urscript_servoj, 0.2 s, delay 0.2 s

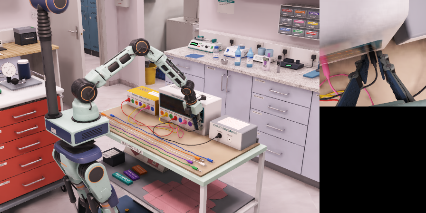R joints 13 54 -17 86 47 29 -59, 643 -227 74, 35 1 -94, -1 -100 -1, 23. Torso joints 432. Base. Camera -983 -1633 1036, 64 68 -36, 73 -69 0
servoj([0.2263, 0.9436, -0.2887, 1.5021, 0.8159, 0.5119, -1.0340])
rq_move(213)
set_torso([0.432])
set_base([0.000, 0.000, 0.0000])

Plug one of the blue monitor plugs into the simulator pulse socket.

servoj([0.1783, 0.7586, -0.2522, 1.7401, 0.8058, 0.4410, -1.0775])
